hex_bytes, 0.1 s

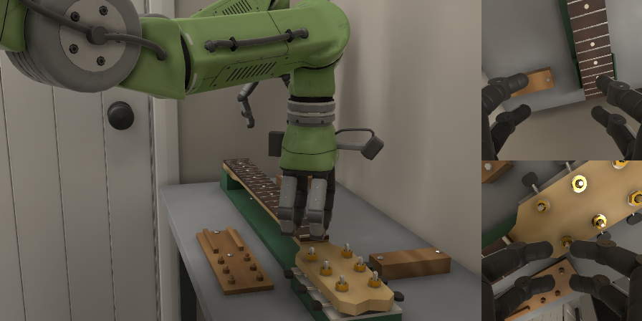R 88 278 710, 0 100 0, -29 0 -96, 14, tips 18 -15 131, 18 15 131, -18 15 130, -18 -15 131. L 62 207 1162, 0 100 0, -100 0 3, 66, tips 19 41 146, 18 -41 146, -18 -41 146, -18 41 146. Base. Camera 1222, 0 24 97, 100 0 0

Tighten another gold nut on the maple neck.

7E683680D802800594E30800800800800800800800800800800800800800800800800800800791800800800800800800800800800800800800800800800
